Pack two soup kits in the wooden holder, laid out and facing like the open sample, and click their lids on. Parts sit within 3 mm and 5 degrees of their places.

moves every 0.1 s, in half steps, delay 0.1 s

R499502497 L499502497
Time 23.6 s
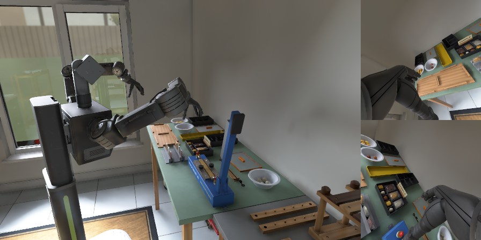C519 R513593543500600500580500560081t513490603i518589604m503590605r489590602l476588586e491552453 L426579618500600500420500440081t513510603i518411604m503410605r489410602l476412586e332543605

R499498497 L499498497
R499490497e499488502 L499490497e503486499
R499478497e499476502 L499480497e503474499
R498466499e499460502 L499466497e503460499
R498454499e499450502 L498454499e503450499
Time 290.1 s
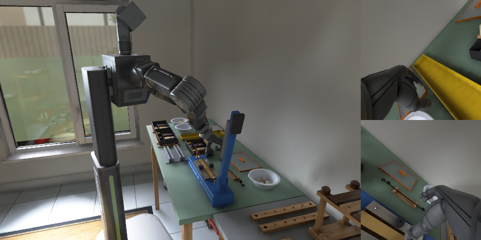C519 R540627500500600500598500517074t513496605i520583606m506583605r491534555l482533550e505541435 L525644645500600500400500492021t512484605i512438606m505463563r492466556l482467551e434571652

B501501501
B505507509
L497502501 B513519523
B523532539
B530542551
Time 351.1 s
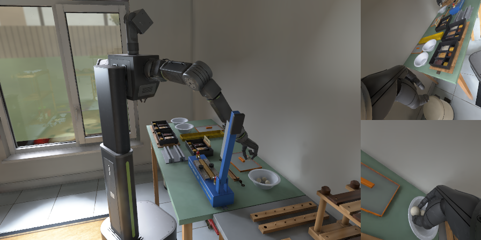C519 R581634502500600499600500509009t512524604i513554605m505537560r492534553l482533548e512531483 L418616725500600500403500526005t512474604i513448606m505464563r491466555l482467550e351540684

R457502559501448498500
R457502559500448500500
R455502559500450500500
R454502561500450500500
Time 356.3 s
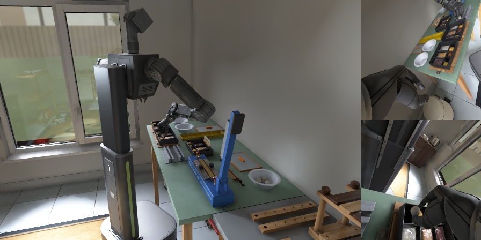C519 R469643602500600501404500526009t512524604i513554605m505537560r492534553l482533548e526584536 L418616725500600500403500526005t512474604i513448606m505464563r491466555l482467550e351540684

R494504498
hold
R494504500
hold
hold
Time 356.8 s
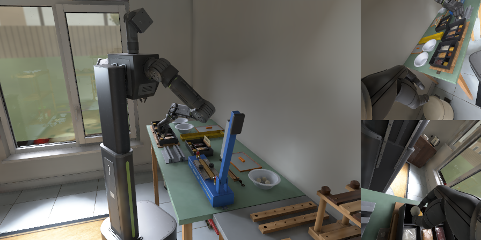C519 R469643602500600501404500527009t512524604i513554605m505537560r492534553l482533548e526585536 L418616725500600500403500526005t512474604i513448606m505464563r491466555l482467550e351539684

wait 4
R497512501
R499524502
R501538503
R501546503
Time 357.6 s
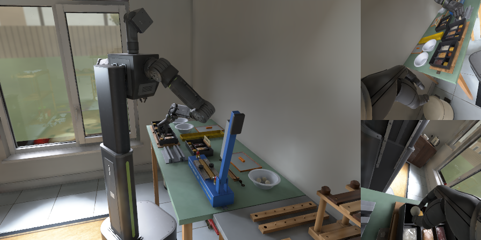C519 R469644602500600501404500526009t512524604i513554605m505537560r492534553l482533548e525585536 L418616725500600500403500526005t512474604i513448606m505464563r491466555l482467550e351540684

R499544502
R496536501
R496524501
hold
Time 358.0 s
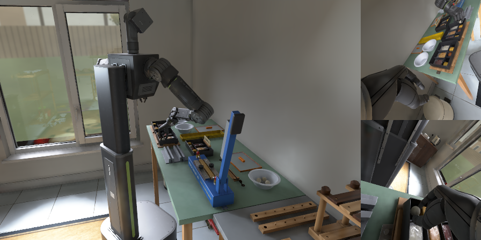C519 R469651603500600501404500526009t512524604i513554605m505537560r492534553l482533548e524587537 L418616725500600500403500526005t512474604i513448606m505464563r491466555l482467550e351539684

hold
R496502499
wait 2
Rt500501500i500499500
Rt499500500i500499500
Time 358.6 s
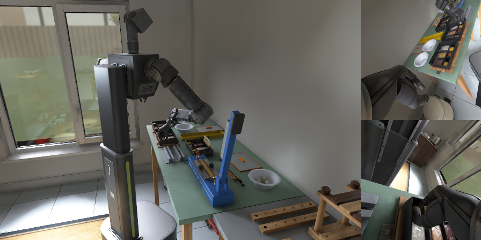C519 R469652603500600501404500526009t512524604i513554605m505537560r492534553l482533548e523587537 L418616725500600500403500526005t512474604i513448606m505464563r491466555l482467550e351539684

Rt500499500i500501500
Rt500498500i500502500
hold
Ri500502500m500500501r500500501l500500501
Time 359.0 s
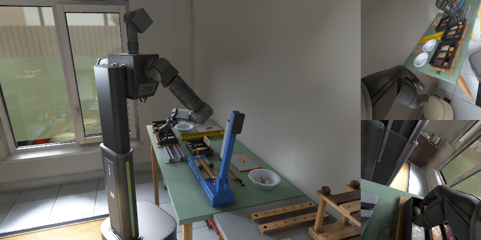C519 R469652603500600501404500526010t512523604i513554605m505537560r492534553l482533548e523587537 L418616725500600500403500526005t512474604i513448606m505464563r491466555l482467550e351539684

Ri500502500m500500502r500500502
hold
Rr500500502l500500501
Rm500500501l500500501
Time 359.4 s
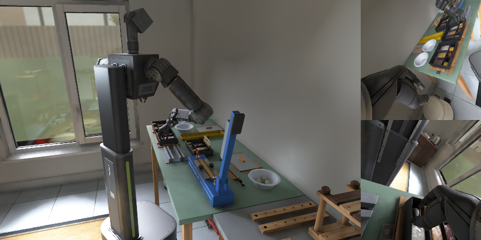C519 R469652603500600501404500526012t512522604i513557605m505536561r492534554l482533549e523587537 L418616725500600500403500526005t512474604i513448606m505464563r491466555l482467550e351539684

R496494499
R496484499
R496466501i500501500
R496450505e524476504
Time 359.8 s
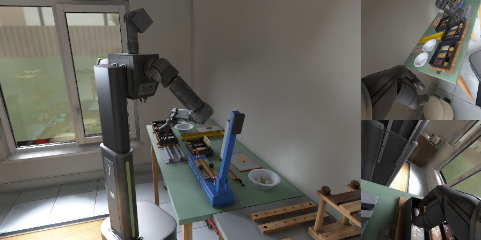C519 R469651603500600501404500527012t512522604i513557605m505536562r492534555l482533550e523587537 L418616725500600500403500526005t512474604i513448606m505464563r491466555l482467550e351539684

R495444509
R494450513497500501500
R494464511
hold
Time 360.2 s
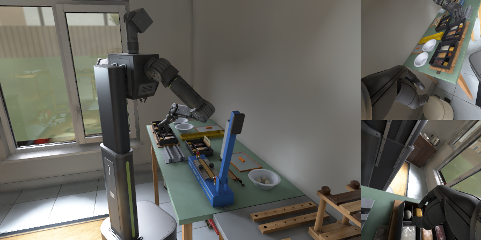C519 R469643604500600501404500527013t512522604i513558605m505537562r492534555l482533550e526585538 L418616725500600500403500526005t512474604i513448606m505464563r491466555l482467550e351540684

hold
hold
hold
hold
hold
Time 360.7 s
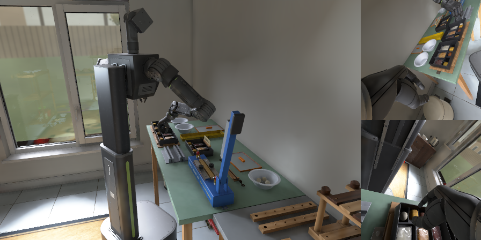C519 R469641605500600500404500527013t512522604i513558605m505537562r492534555l482533550e526584539 L418616725500600500403500526005t512474604i513448606m505464563r491466555l482467550e351539684

hold
R496502501500496500500t501496500i500503500
R494504500500490500500
R490506499500482500500t500496500
R488510498500476500500
R486512497501468498500
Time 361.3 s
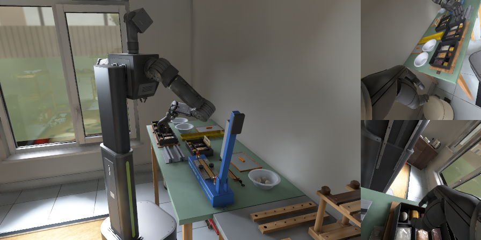C519 R469641605499600500402499521018t513518604i513561605m505536562r492534555l482533550e526585540 L418616725500600500403500526005t512474604i513448606m505464563r491466555l482467550e351540684

R484514499501464498500
R482516498501458498500
R482518498500456500500
R482520498500456500500
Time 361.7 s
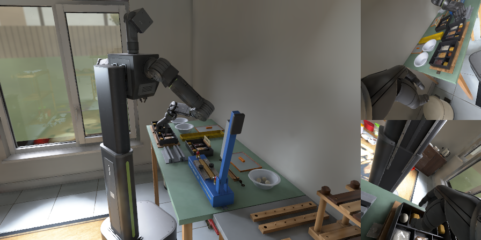C519 R466643605500600500400500501019t513517604i513561605m505537562r492534555l482533550e526586545 L418616725500600500403500526005t512474604i513448606m505464563r491466555l482467550e351539684

R484524499500458500500
R486534497498468499500
R488540498500476500500
R492540499
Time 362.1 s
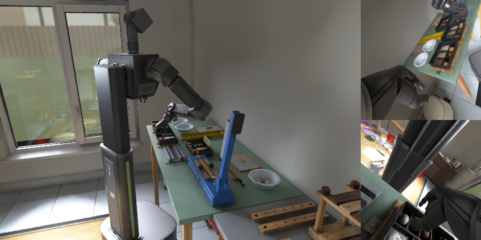C519 R465647604500600500402500479019t513517604i513561605m505537562r492534555l482533550e524587552 L418616725500600500403500526005t512474604i513448606m505464563r491466555l482467550e351539684

R494536498501492498500
R496526499
R495516496
R493508496
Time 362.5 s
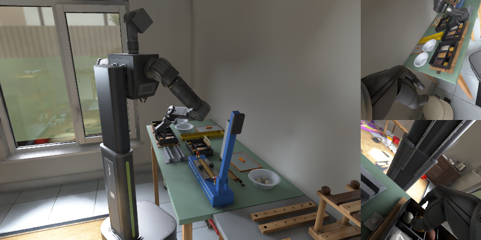C519 R464652604500600500403500475019t513517604i513561605m505537562r492534555l482533550e522589554 L418616725500600500403500526005t512474604i513448606m505464563r491466555l482467550e351539684

R494504494
R494504494
R494502494
R494502494
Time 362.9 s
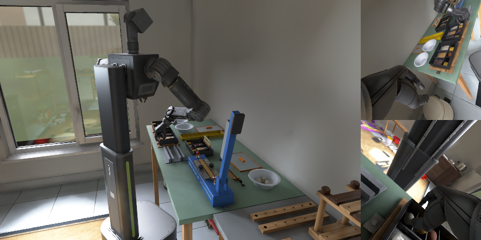C519 R464653604500600500403500475019t512517604i513561605m505536562r492534555l482533550e522589553 L418616725500600500403500526005t512474604i513448606m505464563r491466555l482467550e351539684

R494502494
hold
R495502496
R496500499
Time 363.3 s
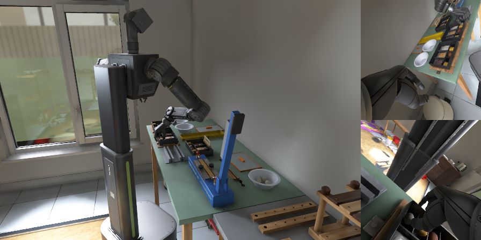C519 R463653603500600500403500475019t512517604i513561605m505537562r492534555l482533550e522589553 L418616725500600500403500526005t512474604i513448606m505464563r491466555l482467550e351539684

R497494501
R497480501t501500500
R501464503e525476500
R513450504e540458507
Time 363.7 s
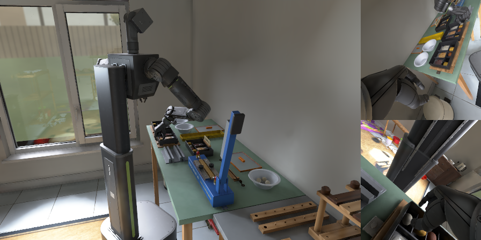C519 R463651603500600500403500475019t513517604i513561605m505536562r492534555l482533550e522589553 L418616725500600500403500526005t512474604i513448606m505464563r491466555l482467550e351539684

R527442509e547448509
R534450511e545450504
R530462510
R519480506
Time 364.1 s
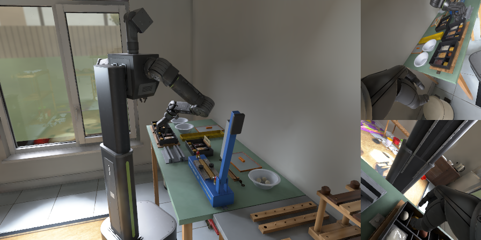C519 R468643604500600501403500475019t513517604i513561605m505536562r492534555l482533550e528583554 L418616725500600500403500526005t512474604i513448606m505464563r491466555l482467550e351539684

hold
hold
hold
hold
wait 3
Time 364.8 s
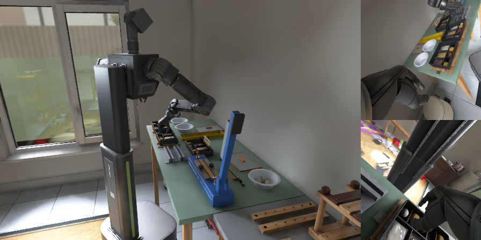C519 R470641605500600500403500475019t513517604i513561605m505536562r492534555l482533550e529581555 L418616725500600500403500526005t512474604i513448606m505464563r491466555l482467550e351539684

R488508498
R480518496
R471532492
R467546491498500499500
R473554493
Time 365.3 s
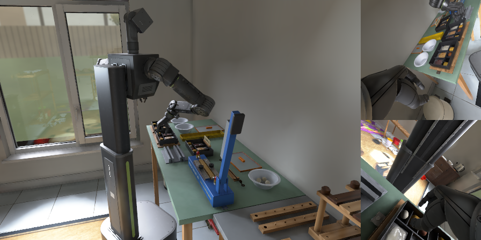C519 R467643604500600500403500475019t513517604i513561605m505536562r492534555l482533550e528582555 L418616725500600500403500526005t512474604i513448606m505464563r491466555l482467550e351539684

R482556496
R490548499
R494536498
R494522498
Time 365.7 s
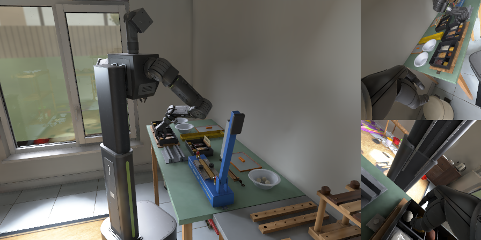C519 R465652604500600499403500475019t513517604i513561605m505536562r492534555l482533550e525586556 L418616725500600500403500526005t512474604i513448606m505464563r491466555l482467550e351539684

R493512496
R493504496
R494502494
hold
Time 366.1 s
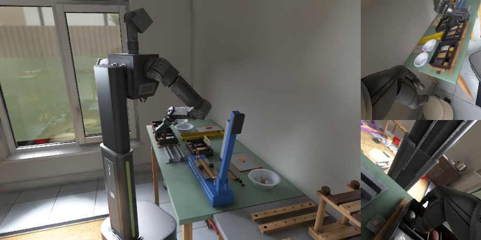C519 R464653603500600500403500475019t513517604i513561605m505536562r492534555l482533550e524587555 L418616725500600500403500526005t512474604i513448606m505464563r491466555l482467550e351539684

R495502496
hold
hold
R498500499
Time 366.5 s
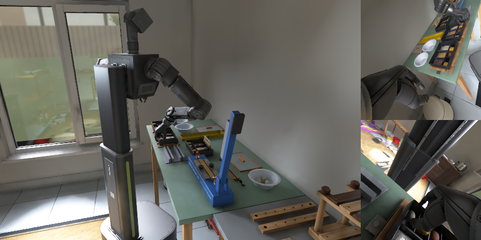C519 R464654603500600500403500475019t513517604i513561605m505536562r492534555l482533550e524587555 L418616725500600500403500526005t512474604i513448606m505464563r491466555l482467550e351539684

R497494501
R499480502
R499464502
R511446506
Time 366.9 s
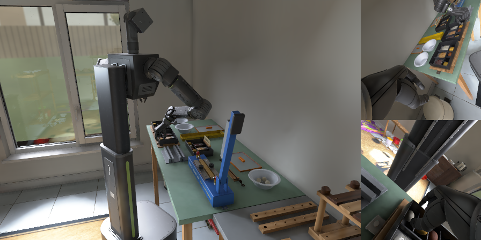C519 R464652603500600500403500475019t513517604i513561605m505536562r492534555l482533550e524587555 L418616725500600500403500526005t512474604i513448606m505464563r491466555l482467550e351539684

R521438507
R530446510500500500500
R530460510e535460497
R521478507e527468501
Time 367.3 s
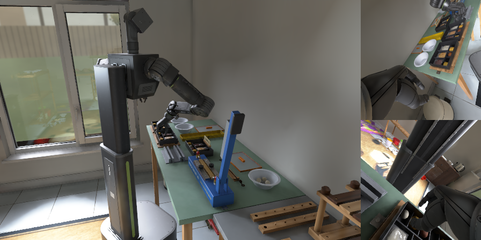C519 R468643604500600500403500475019t513517604i513561605m505536562r492534555l482533550e528583554 L418616725500600500403500526005t512474604i513448606m505464563r491466555l482467550e351539684

hold
hold
hold
hold
hold
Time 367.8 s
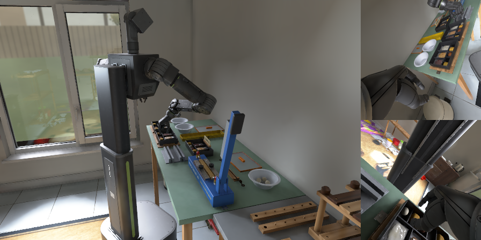C519 R470640605500600500403500475019t513517604i513561605m505536562r492534555l482533550e530580555 L418616725500600500403500526005t512474604i513448606m505464563r491466555l482467550e351539684

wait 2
R492504499498504499500
R490506499496510501500
R485508495492518499500
R481510494487524500500
R477512492485532499500
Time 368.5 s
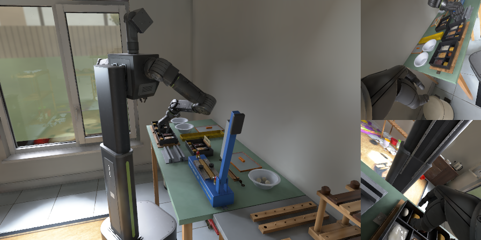C519 R469641605500600498402499479019t513517604i513561605m505536562r492534555l482533550e530580555 L418616725500600500403500526005t512474604i513448606m505464563r491466555l482467550e351539684

R473514491481536500500
R472516491481542500500
R468518489479544499500
R470518490479544499500
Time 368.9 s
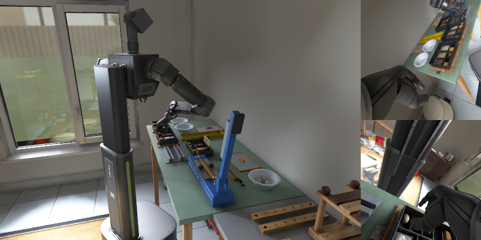C519 R466643603498599489400498498019t513517604i513561605m505536562r492534555l482533550e528583553 L418616725500600500403500526005t512474604i513448606m505464563r491466555l482467550e351539684

R469522492481540500500
R475532492485532499500
R481542494489524501500
R489544496494514500500
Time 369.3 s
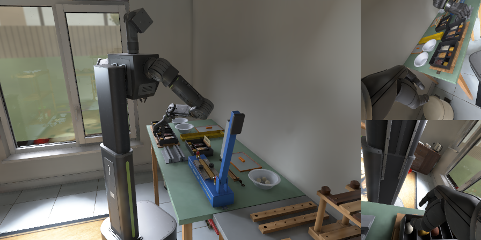C519 R461646601495598479402499521019t513517604i513561605m505536562r492534555l482533550e526586550 L418616725500600500403500526005t512474604i513448606m505464563r491466555l482467550e351539684

R492540497
R496528501
R497518501
hold
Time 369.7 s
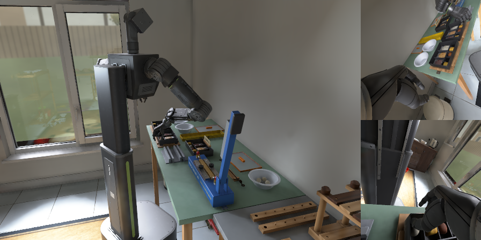C519 R460652601493597477404500527019t513517604i513561605m505536562r492534555l482533550e523588549 L418616725500600500403500526005t512474604i513448606m505464563r491466555l482467550e351540684

R499506502t499500500
hold
R499502502
hold
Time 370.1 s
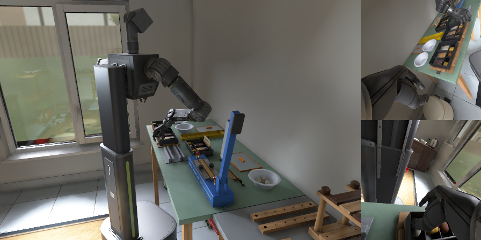C519 R461653601493597477404500527019t513517604i513561605m505536562r492534555l482533550e523588550 L418616725500600500403500526005t512474604i513448606m505464563r491466555l482467550e351540684

hold
R496500499
R494496498
R494484498
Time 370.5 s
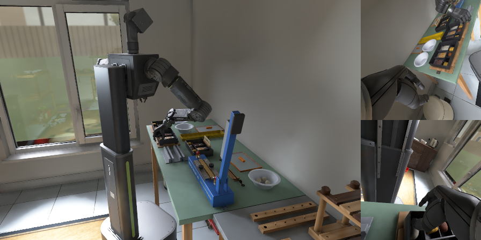C519 R461653601493597477404500527019t512517604i513561605m505536562r492534555l482533550e523588550 L418616725500600500403500526005t512474604i513448606m505464563r491466555l482467550e351540684

R498470499
R511456506
R527448513
R543452523
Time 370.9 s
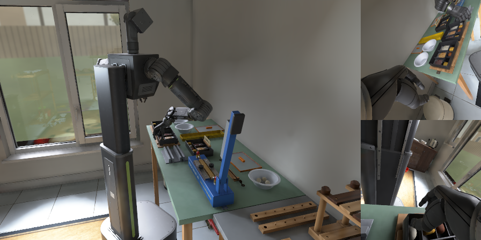C519 R461649601493597477404500527019t512517604i513561605m505536562r492534555l482533550e524587549 L418616725500600500403500526005t512474604i513448606m505464563r491466555l482467550e351540684

R552460528e534460507
R547472524498500499500
R538482519
R522490511
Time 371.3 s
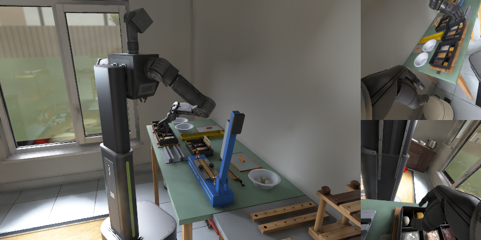C519 R469642605493597477404500527019t512517604i513561605m505536562r492534555l482533550e529582550 L418616725500600500403500526005t512474604i513448606m505464563r491466555l482467550e351539684

hold
hold
hold
hold
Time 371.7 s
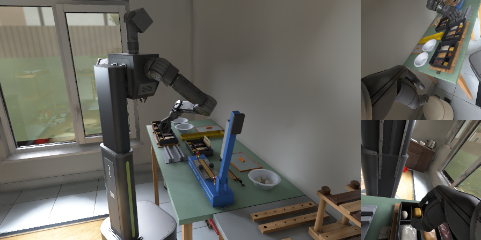C519 R472641607493597476404500527019t512517604i513561605m505536562r492534555l482533550e530580551 L418616725500600500403500526005t512474604i513448606m505464563r491466555l482467550e351539684

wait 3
R489506496t500494500i499506500
R482512492t500493500i499508500
R471518486i500507500
R464524482
R460532480
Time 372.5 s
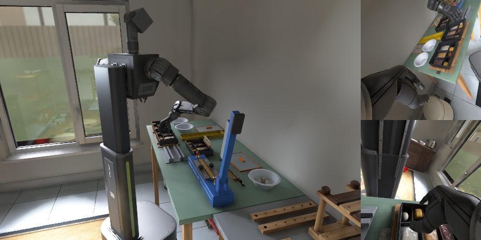C519 R470642606493597476404500527028t512512604i512568605m505536562r492534555l482533550e529581551 L418616725500600500403500526005t512474604i513448606m505464563r491466555l482467550e351539684

R462540481
R472546484
R482546490
R491536497
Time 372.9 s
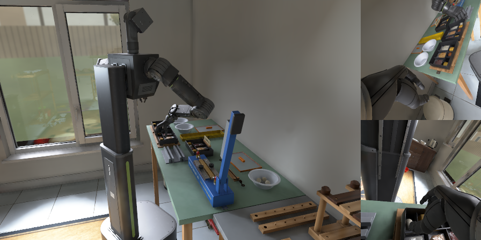C519 R465647603493597476404500527029t512511604i513569605m505536562r492534555l482533550e526585550 L418616725500600500403500526005t512474604i513448606m505464563r491466555l482467550e351539684

R494528498
R496518501
R496512501
R493508502
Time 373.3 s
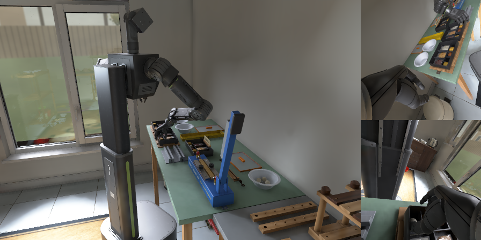C519 R464652602493597476404500527029t512511604i513569605m505536562r492534555l482533550e524587550 L418616725500600500403500526005t512474604i513448606m505464563r491466555l482467550e351539684

R491504501
R491504501
R491502503
R491502503
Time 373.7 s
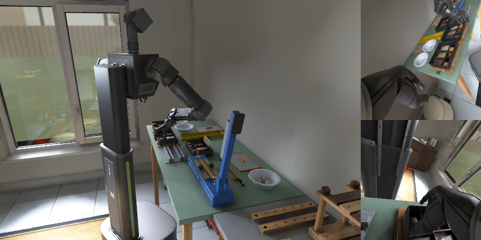C519 R464653603493597476404500527030t513510604i513569605m505536562r492534555l482533550e524587551 L418616725500600500403500526005t512474604i513448606m505464563r491466555l482467550e351539684

R491502503
R491502501
hold
R496500499
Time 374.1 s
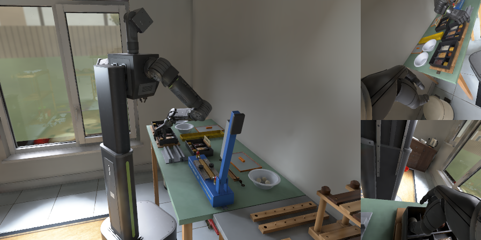C519 R463653603493597476404500527030t513510604i513569605m505536562r492534555l482533550e523587551 L418616725500600500403500526005t512474604i513448606m505464563r491466555l482467550e351539684

R499496497
R499486497
R500472500
R507458504
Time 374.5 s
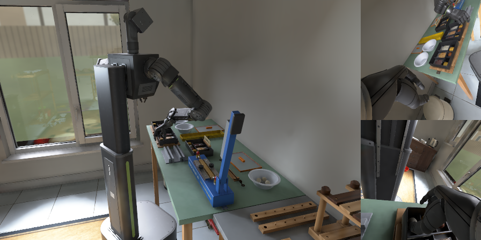C519 R463652603493597476404500527030t513510604i513569605m505536562r492534555l482533550e524587551 L418616725500600500403500526005t512474604i513448606m505464563r491466555l482467550e351539684

R518448508
R534452513
R541460516
R539472517
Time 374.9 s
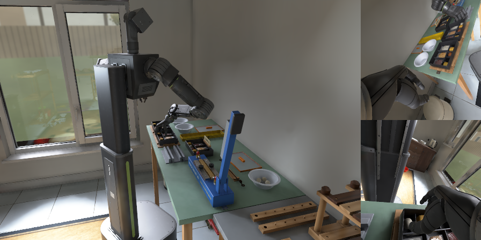C519 R466645604493597477404500527030t512510604i513569605m505536562r492534555l482533550e527584550 L418616725500600500403500526005t512474604i513448606m505464563r491466555l482467550e351539684

R531480515
R518490508
hold
hold
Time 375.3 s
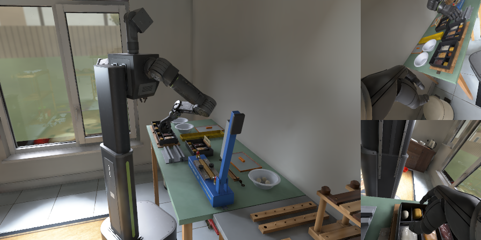C519 R472641607493597477404500527030t512510604i513569605m505536562r492534555l482533550e529581551 L418616725500600500403500526005t512474604i513448606m505464563r491466555l482467550e351539684

hold
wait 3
R496486501
R496466499
R496436499
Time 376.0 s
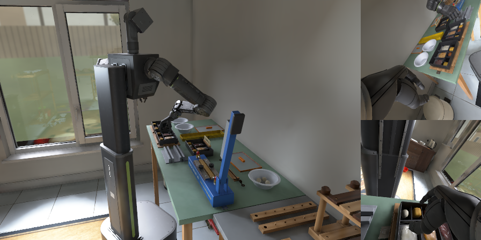C519 R472640607493597476404500527030t512510604i513569605m505536562r492534555l482533550e530581551 L418616725500600500403500526005t512474604i513448606m505464563r491466555l482467550e351539684

R496412499
R496400499
R496398501e532452504
R496414501e533448509
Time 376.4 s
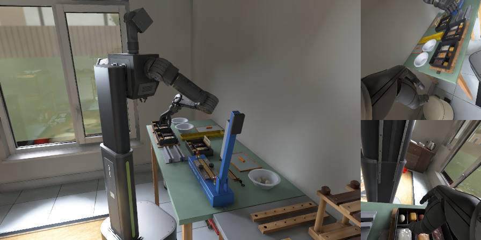C519 R472628607494597477404500527030t512510604i513569605m505536562r492534555l482533550e533577551 L418616725500600500403500526005t512474604i513448606m505464563r491466555l482467550e351539684

R496436499e532446511
R496462499
hold
hold
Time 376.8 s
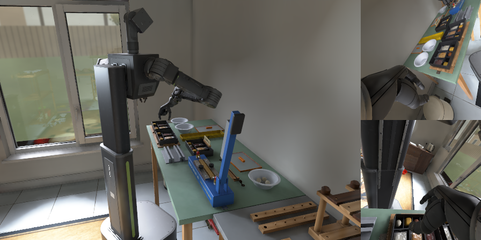C519 R472616607494597477404500527030t512510604i513569605m505536562r492534555l482533550e537570553 L418616725500600500403500526005t512474604i513448606m505464563r491466555l482467550e351539684

hold
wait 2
R494500500501500503500
R487494500504498508500
R479486499507496517500e506492483
